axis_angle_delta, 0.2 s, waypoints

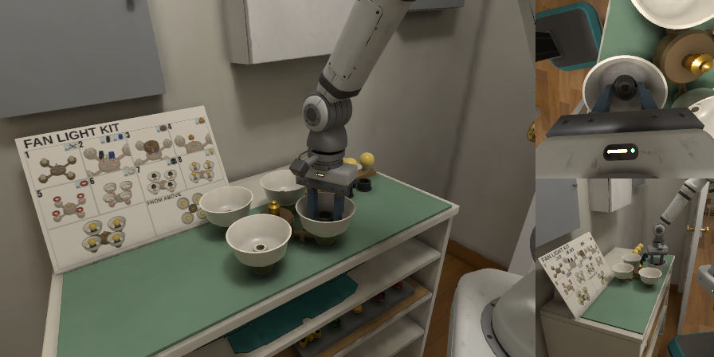R 416 -137 73, 0 0 -100, 100 -9 0, 44. Base. Camera 216 378 429, 49 -76 -43, -85 -52 -7

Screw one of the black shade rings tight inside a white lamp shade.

position: 0.0 0.0 0.0; rotation: 0.00 0.00 1.00 28.5
base: 0.0 0.0 0.0
